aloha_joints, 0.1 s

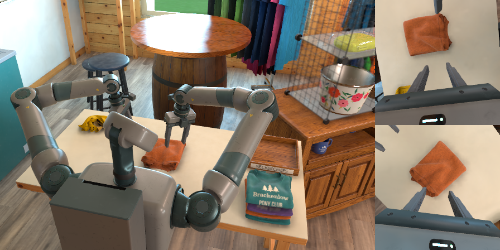R joints 120 23 -109 105 -65 68 35, 559 -22 120, 4 16 -99, 64 -76 -9, 73. L joints 111 48 -97 111 -69 80 -28, 559 194 130, 4 -24 -97, -100 -1 -4, 57. Torso joints 527. Base. Camera -658 -340 1045, 82 18 -55, 23 -97 2
[1.946, 0.843, -1.687, 1.933, -1.207, 1.401, -0.485, 0.45, 2.093, 0.398, -1.900, 1.835, -1.133, 1.189, 0.615, 0.57, 0.527, 0.000, 0.000, 0.000]

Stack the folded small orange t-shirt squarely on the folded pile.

[1.943, 0.828, -1.686, 1.966, -1.222, 1.379, -0.439, 0.45, 2.073, 0.427, -1.870, 1.871, -1.169, 1.189, 0.457, 0.53, 0.527, 0.000, 0.000, 0.000]
